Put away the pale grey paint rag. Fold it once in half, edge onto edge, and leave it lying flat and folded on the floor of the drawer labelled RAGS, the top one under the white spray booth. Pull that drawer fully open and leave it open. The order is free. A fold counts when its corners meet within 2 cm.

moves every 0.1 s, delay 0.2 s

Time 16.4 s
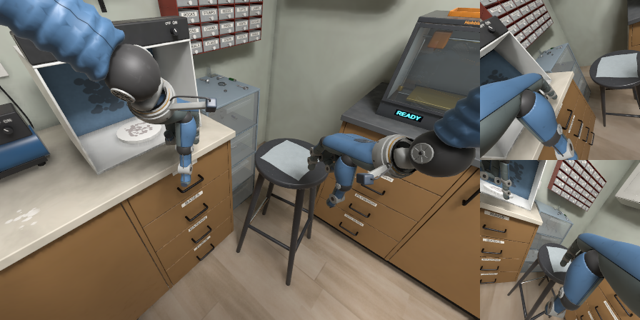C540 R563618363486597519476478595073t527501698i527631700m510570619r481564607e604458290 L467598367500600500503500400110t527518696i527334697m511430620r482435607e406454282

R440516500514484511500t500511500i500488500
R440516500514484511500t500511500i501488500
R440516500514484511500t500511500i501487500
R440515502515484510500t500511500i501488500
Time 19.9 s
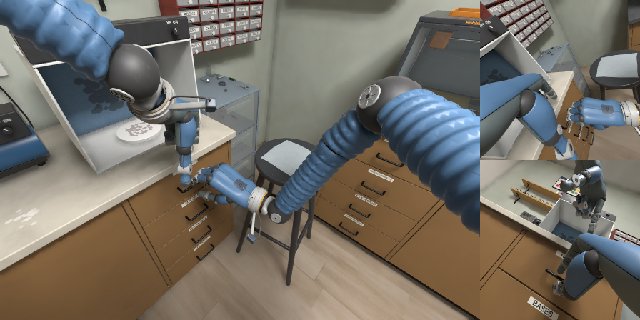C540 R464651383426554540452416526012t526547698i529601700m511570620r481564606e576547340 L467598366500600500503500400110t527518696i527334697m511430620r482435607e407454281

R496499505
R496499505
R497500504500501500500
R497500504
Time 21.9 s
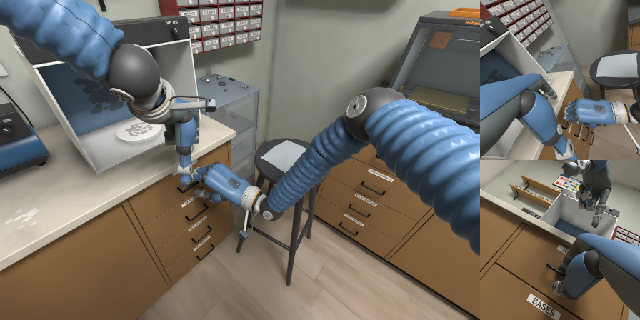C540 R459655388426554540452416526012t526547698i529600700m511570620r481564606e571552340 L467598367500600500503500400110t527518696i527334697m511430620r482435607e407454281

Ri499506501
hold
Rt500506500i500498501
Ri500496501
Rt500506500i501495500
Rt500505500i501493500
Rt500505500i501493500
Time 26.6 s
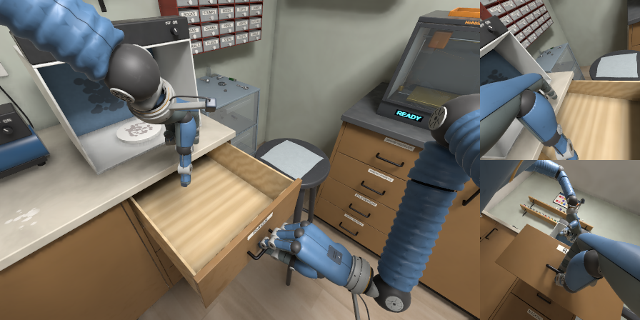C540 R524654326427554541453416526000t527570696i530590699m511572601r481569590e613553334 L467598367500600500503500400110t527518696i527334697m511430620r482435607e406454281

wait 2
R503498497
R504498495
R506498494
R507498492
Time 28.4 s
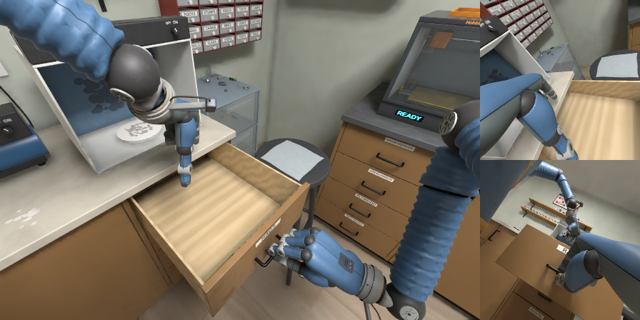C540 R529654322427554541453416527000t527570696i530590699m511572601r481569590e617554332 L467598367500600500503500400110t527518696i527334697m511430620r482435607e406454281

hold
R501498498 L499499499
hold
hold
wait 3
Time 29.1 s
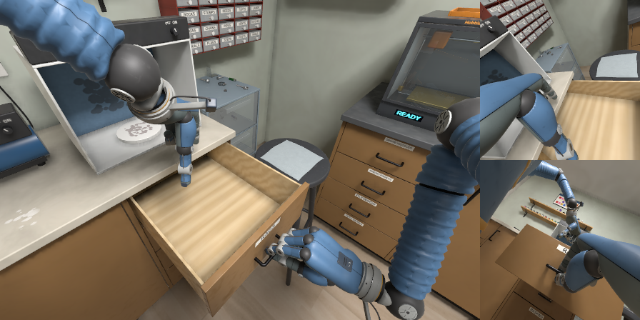C540 R529654322427555540452416527000t527570696i530589699m511572601r481569590e615553333 L467598367500600500503500400110t527518696i527334697m511430620r482435607e407454281

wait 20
Rt501515494i503482493 L504499501500499500500t500496501i500512502
R502497497t500505498i501494498 L509499504500497499500t500488502i500520503
R503497497t500499500i500501500 L516500507501495499500i500517501
R503496496t500498500i500502500 L520501509501494499500t500486500i500513500
R504495496t500497500i500502500e507498497 L524501511501493499500t500489500i500511500
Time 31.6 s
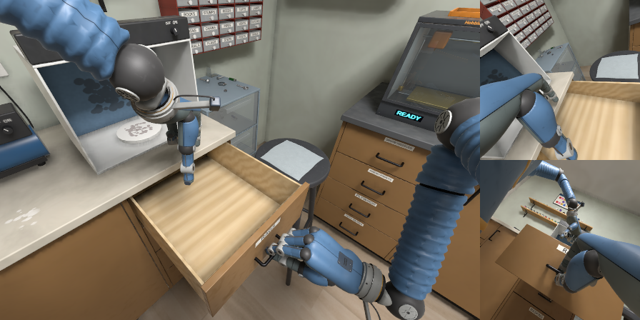C540 R529654322427555540452416527000t527569696i530591700m511572601r481569590e615553333 L469598368500600500505500400094t527509698i527350700m511430620r482435607e408454282

R504494495t500497500i499502500e514495495 L528501513501491498500t500490500i500513500
R506492493t500482501i499511499m500497506r500497507e520494492 L529501514501490498500t500488500i500512500
R508488491t500470501i497522499m500499505r500498508e522493490 L532501515501490498500t500489500i500512500
R510479490t500469501i497527498m500499512r500498508e519483492 L532501516502490498500t500490500i500512500
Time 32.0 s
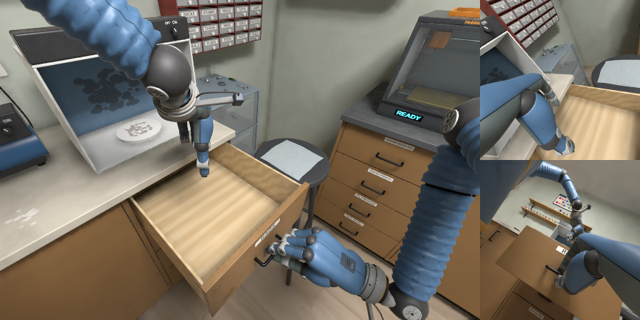C540 R530653321427555541452416526000t527564696i529596700m511572601r481569590e617553332 L477599372502600500515500401072t527495698i527366700m511430620r482435607e417455287

R510470490t499482501i498514500m500500507r500499508 L533502515501491498500t500490500i500512500
R513456495499500499500t500494500i500502500m500500510r500498508 L531501516502490497500t500490500i500505500
R515448501498500497500i501496501m500500507 L531500516502490497500t500490500i500505500
R516447514496501494500t500501500i500497501m500500504e479419498 L529501514502491497500t500490500
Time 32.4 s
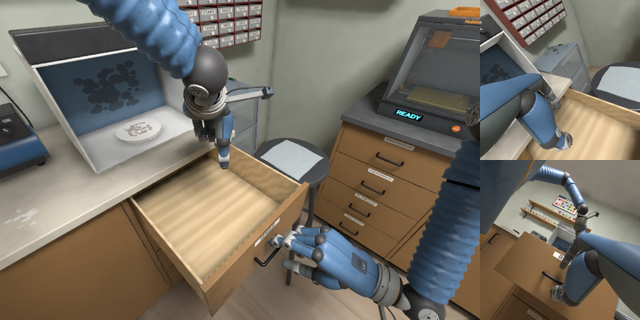C540 R533646318427555541452416526037t527532698i526621699m511570613r481566602e624547329 L488600378503600501527500404051t527482698i527380700m511430620r482435607e429458292

R514451524495502492500m500500502r500500501e455413502 L528501513502492498500t500501500i500501500
R512456532494503490500e444409498 L526501513502492498500t500495499i500508499m500500498r500500498
R510459536494504488500 L525501513502492498500t500496500i500501500m500500499r500501500
R511460538493504488500 L526501512501492498500t500492499i500505499r500500499
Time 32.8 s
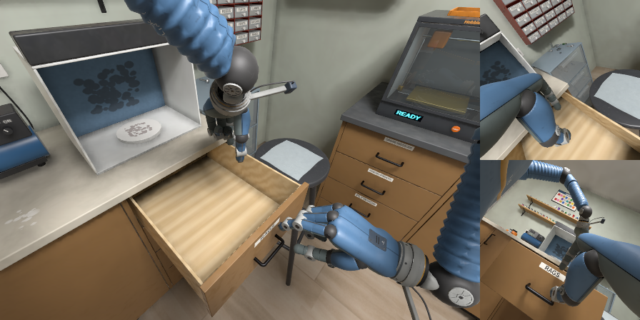C540 R539630323432562539446422532035t527533698i527618700m511570619r481565606e619522328 L499601384506600503538500407042t527474698i527382700m511430620r482435607e439463297

R513463545492504487500 L529500513502492498500t500496500i500497500m500500501r500500501
R516468553490505487500 L531501514502491498500i499498500
R518478560489505487500 L531502515502490497500
R521487563489505488500 L532502516502490497500
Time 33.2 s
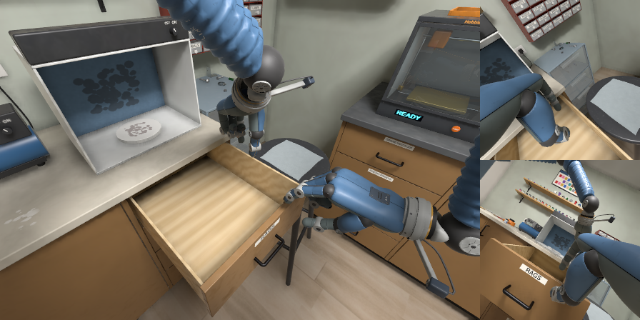C540 R544618336444576533437435541035t527533698i527618700m511570619r481565606e602489320 L509602389507600504548500412034t527467698i527385699m511430619r481435606e448467301

R522494564490505489500 L532503516502491497500e523531521
R522497564491504490500 L532505516502491498500e520535524
R522498564492504490500 L530508516502491498500e515542528
R522498564492504491500 L529512515502492497500e511546530
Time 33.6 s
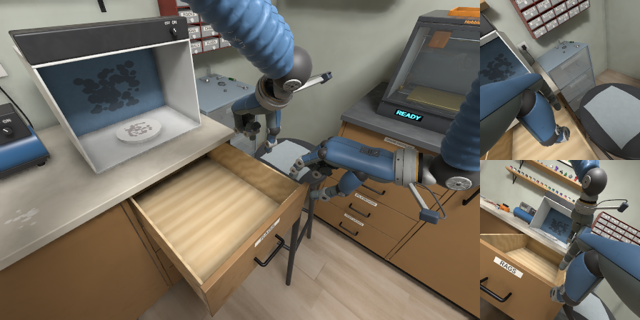C540 R553615358456587523431451553035t527533698i527618700m511570619r481565606e586473311 L521603395509599506558500419034t527467698i527384699m511430619r481435606e458475305

R522498564493505491500 L527516515501493497500e510550530
R522498564493505491500 L525520515501494498500e511551527
R522498564493504491500 L522523515501495498500e513552524
R522499563493504491500 L520526513502497498500e511552522
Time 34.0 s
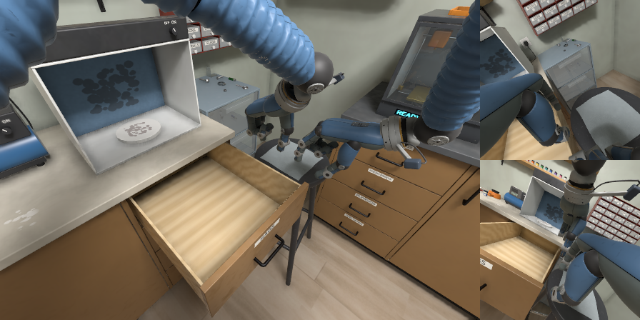C540 R561615379466593513428465560035t527533698i527618700m511570619r481565606e577473312 L531608400510599507566499425034t527467698i527384699m511430619r481435606e463489314

R522499564493504491500 L516529512502498498500e509551520
R521500564493504491500 L513530510e507551519
R521501564493504491500 L510530510e506550517
R519504563494504491500 L508529509501500499500
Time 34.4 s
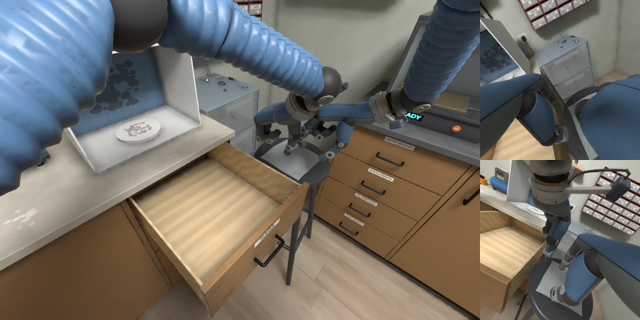C540 R570615401476597502427480566035t527533698i527617700m511570619r481565606e572481318 L538618405510599508570499428034t527467698i527384699m511430619r481435606e467505321

R515512562494504491500 L507527507
R509521559495503492500 L506524506e509534505
R501532551497503494500 L506521505e506537506
R495538541500502496500 L504518504e506535506
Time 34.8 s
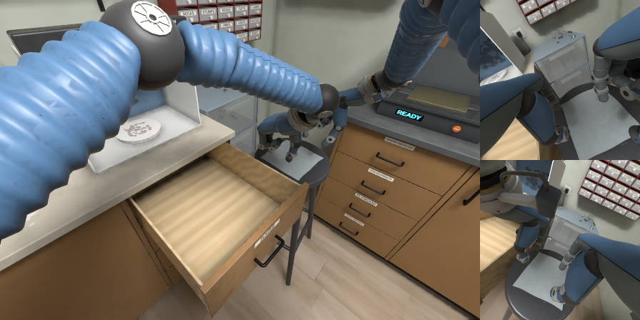C540 R577618422485599491428496569035t527533698i527617700m511570619r481565606e571496327 L541628409510599508570499429034t527467698i527384699m511430619r481435606e469518325

R490539529502502498500 L503515503
R488534520 L503512502
R489526512 L502509501
R491520507 L501507501
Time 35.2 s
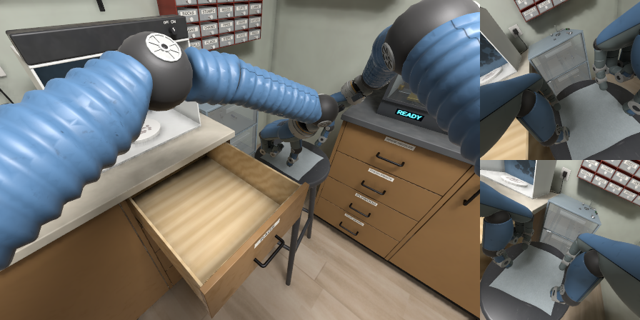C540 R576631436490599486429502570035t527533698i527618700m511570619r481565606e573517335 L543635410510599509570499429034t527467698i527384699m511430619r481435606e470527326

R494511503
L500500500
hold
hold
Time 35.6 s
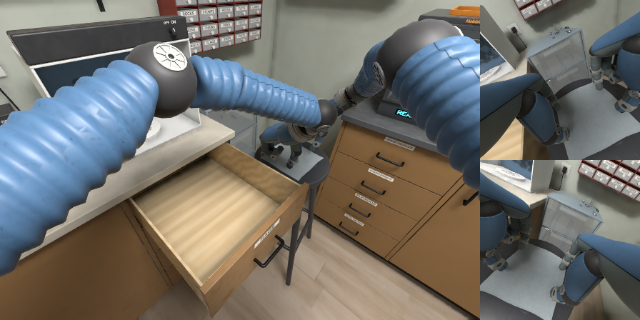C540 R574638439490599488430501571035t527533698i527618700m511570619r481565606e573525337 L544638411511599509570499429034t527467698i527384699m511430619r481435606e472530326

hold
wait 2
R498498497 L498498498
R498496497 L498497497
R498496497 L498496498
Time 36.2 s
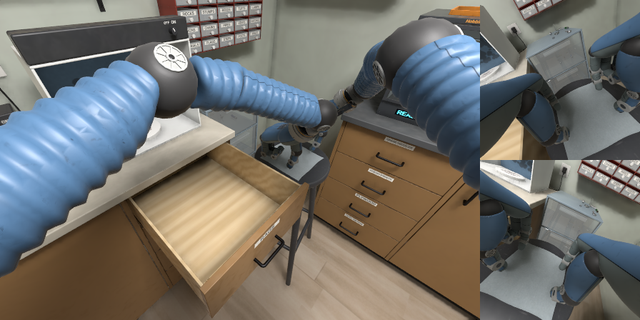C540 R574638439490599489430500571035t527533698i527618700m511570619r481565606e573524337 L544638411511599509570499429034t527467698i527384699m511430619r481435606e472531326

hold
hold
hold
hold
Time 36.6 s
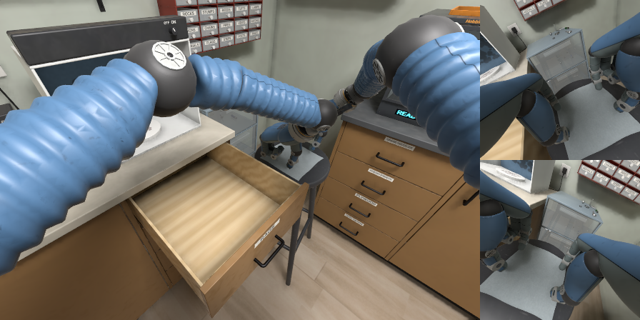C540 R573637439490599490430500571035t527533698i527618700m511570619r481565606e573523337 L544638411511599509570499429034t527467698i527384699m511430619r481435606e471530326

R499500498 L499500498
R499505499500500499500 L500505498
R498510500 L501510498
R498510500 L501510499
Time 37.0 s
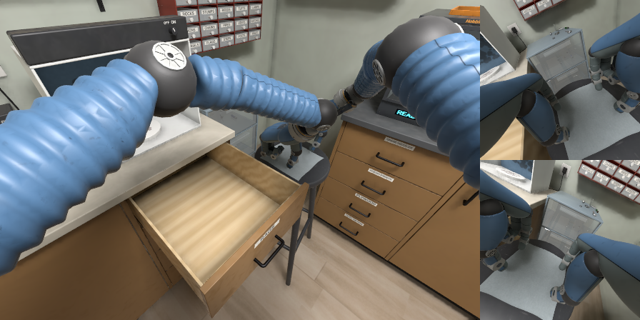C540 R573638439490599489430500571035t527533698i527618700m511570619r481565606e573524337 L544638411511599509570499429034t527467698i527384699m511430619r481435606e471530326

R499506499 L500507499501500500500
R500503498 L499503499
R499502498 L498502498
R499502498 L498503498
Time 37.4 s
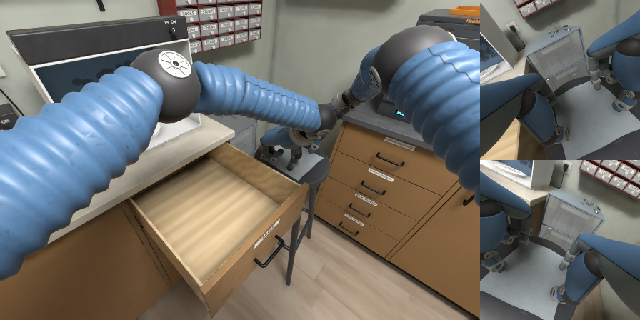C540 R573642439490599489430501571035t527533698i527618700m511570619r481565606e573527337 L545642411511599509570499429034t527467698i527384699m511430619r481435606e473533326

R499503498 L498504499
L499503499
L499504499
Ri500500499
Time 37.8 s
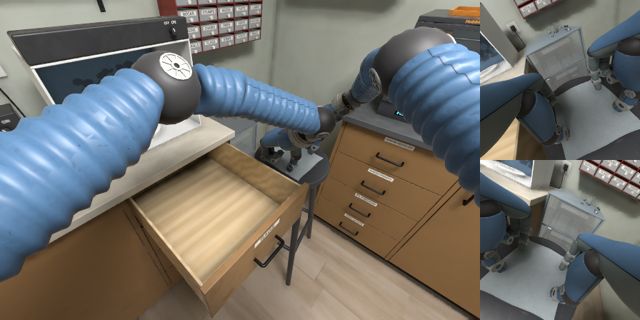C540 R573642440490599490430500571034t527533698i527617700m511570619r481565606e573527338 L545643411511599510570500429034t527467698i527384699m511430619r481435606e473533326

R499502498499500499500
Li500498501
hold
hold
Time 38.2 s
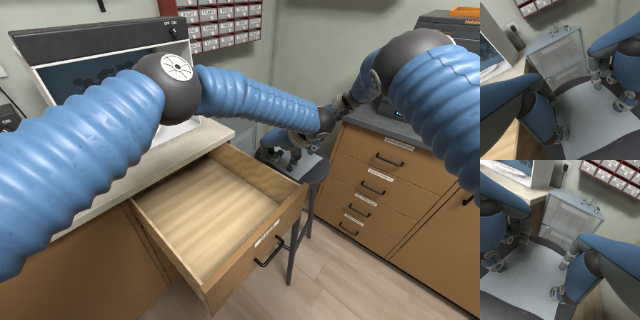C540 R573643440490599490430500571035t527533698i527617699m511570619r481565606e573528338 L545643412511599510570500429034t527467698i527384699m511430619r481435606e473534327

Rt500506500i500497501 L499503498t499494500i500504500
L499502498t500494500
L499502498500500500500i501505500
Rt500505500i501495500 L499501498t500495500i501505500
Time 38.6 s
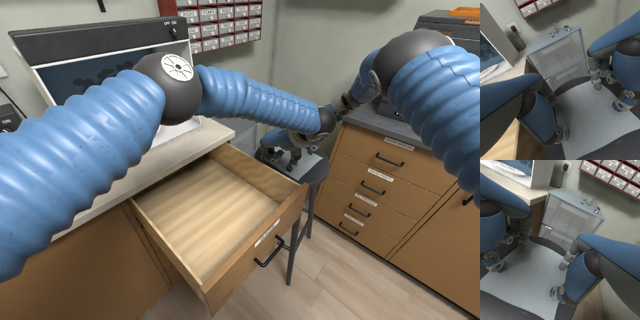C540 R573643440490599490430500571032t527535698i527616700m511570619r481565606e573528338 L545643412510599510570500429032t527465698i527385700m511430619r481435606e473534327

Ri501494500 Li501505500
R500501497t500504500 Lt500496500i500505500
Rt500504500i500494500 Lt500496500i500505500
Ri500494500 Lt500496500i500505500
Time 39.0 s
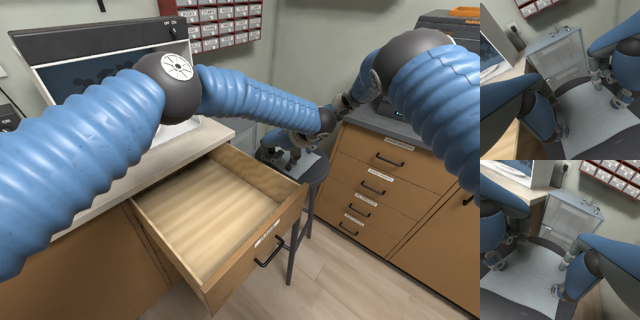C540 R573642440490599490430500571024t527541698i528613700m511570619r481565606e573528338 L545643411510599510570500429025t527461698i528390700m511430619r481435606e473534326

Rt499504500i500494500 Lt499496500i500506500
R501502497t500504500i501494500 Lt499496500i500506500
Rt500504500i501493500 Lt499495500i500506500
R501501497t500504500i501493500 Lt500495500i501507500
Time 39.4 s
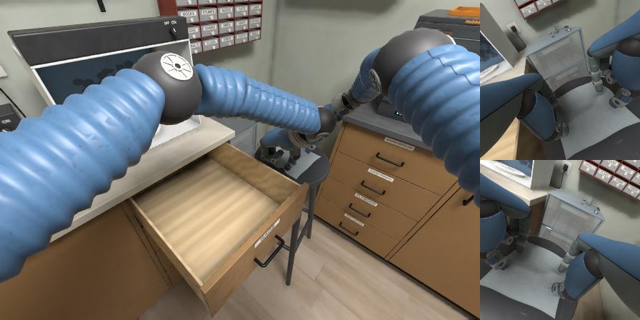C540 R573642440490599490430500571018t526545698i528608700m511570619r481565606e573528338 L545642412510599511570500429019t527457698i528394700m511430619r481435606e473533326

Rt500504500i501493500 Lt500494500i501508500
Rt500504500i501493500 L499502497t500494499i501502499
R500502497t500504500i501493500 Lt500494499i500499499
Rt499504500i500493499 Lt499495500
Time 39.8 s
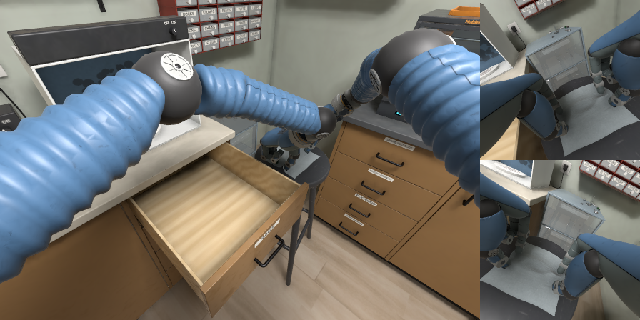C540 R573642440490599490430500571009t527550698i529600701m511570619r481565606e573528338 L544642412510599511570500429011t527453698i529401701m511430619r481435606e473533326

Rt499504500i500493499
R500501498t499504500i500493500 Lt499496500
R500501498t500505500 Lt499494500
Rt500505500i501494500
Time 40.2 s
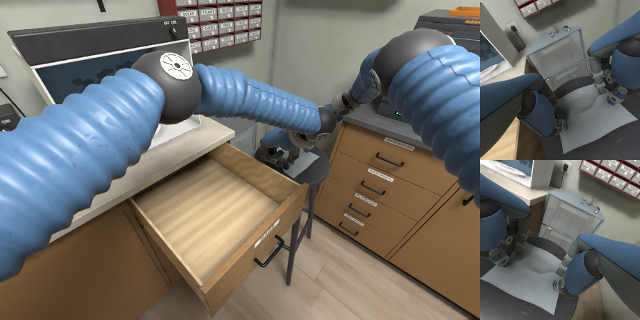C540 R573643440490599489430501571001t527555698i529592700m511570619r481565606e573528338 L545643411511599510570500429008t527448698i529399700m511430619r481435606e473533326

Rt500505500i501493500 Lt499495499
Rt500505500i501493499 Lt499494499
Rt500506500i501494499
Rt500504499i500498499 L498502498
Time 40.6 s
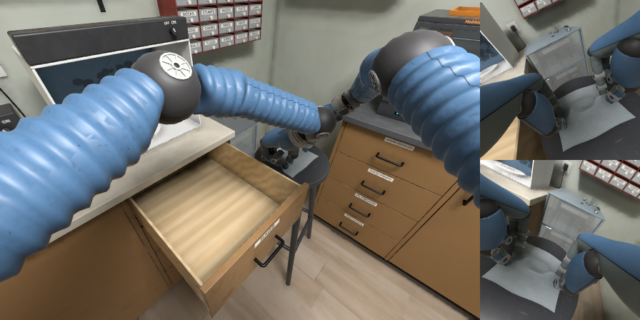C540 R573642440490599489430501571000t527559699i530586701m511570619r481565606e573528338 L545643411511599510570500429003t527443698i529399700m511430619r481435606e473533326

R500502498t500509497i501490497m500500499r500500499 Lt499496500
Rt501518494i503482494m500500495r500500496
Rt502527491i504476491m500499495r500500495 Lt499496500
Ri504476491m500499495r500500495 Lt499495500
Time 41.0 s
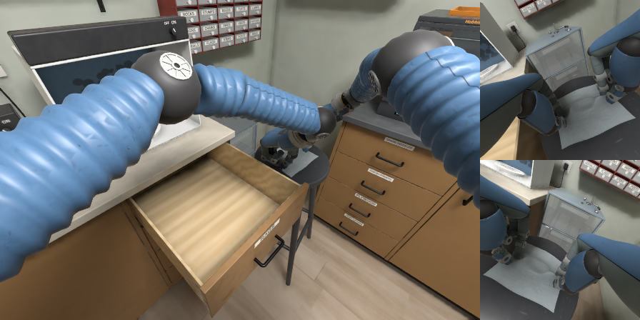C540 R573642440491599489430501571000t527559699i530584700m511570619r481565606e573528338 L545643411511599510570500429000t527440698i529399700m511430619r481435606e473533326

Rm500500495r500500495 Lt500499499
Rm500500495r500501495 Lt500492497i501508498m500500498r500500498
Rm500500495r500501496 Lt501484494i502516496m500501495r500500495
Rm500500495r500501496 L498501498t502480493i503520494m500501495
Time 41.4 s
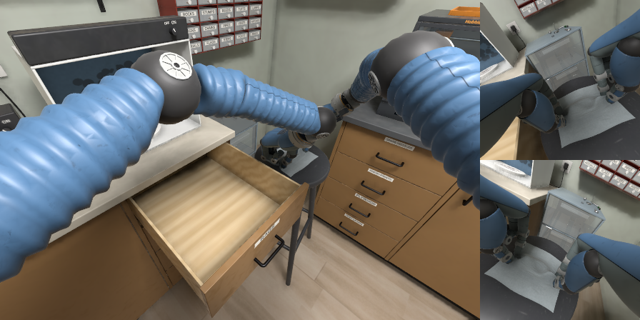C540 R573642440491599489430501571000t527559699i531583700m511569611r481565599e573528338 L545643411511599510570500429000t527437698i529399700m511430619r481435606e473533327

Rm500500495r500501496 Lt501486495m500500495r500500495
Rm500501496r500501496 Lm500500495r500500495
Rm500501497r500501497 Lm500500495
Rm500502497r500502498 Lm500500495r500499496
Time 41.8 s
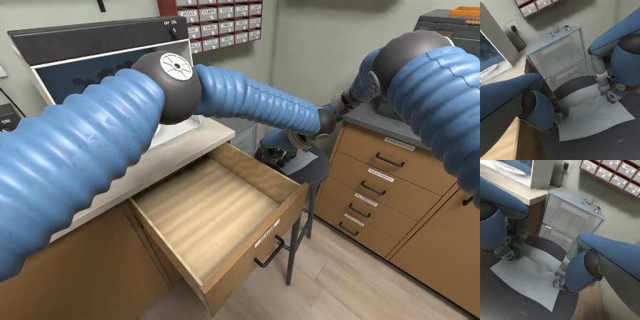C540 R573642440491599489430501571000t527559699i531583700m511569605r481566593e573528338 L544643411510599511570500429000t527428695i530408698m511430613r482435600e473533326

Rm500502498r500502498 Lm500500495r500499496
Lt499509501i501495500
Lt499511502r500500498
Lt499512502i502495500
